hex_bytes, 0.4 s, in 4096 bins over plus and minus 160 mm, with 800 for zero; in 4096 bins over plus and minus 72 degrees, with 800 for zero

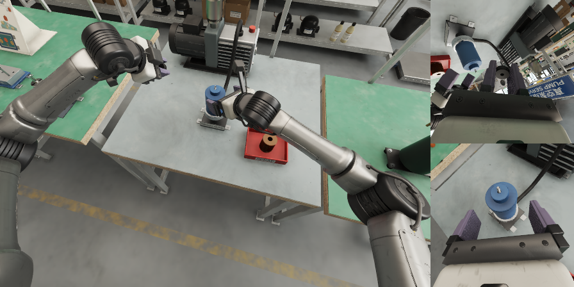R 29 451 402, -47 54 70, 83 0 55, 94. L -158 367 444, 33 73 59, -25 -54 81, 24. Camera 621, 0 88 47, 100 0 0

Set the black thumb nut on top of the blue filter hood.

6B180538A80080080000E5C372D92D94293079BFFF
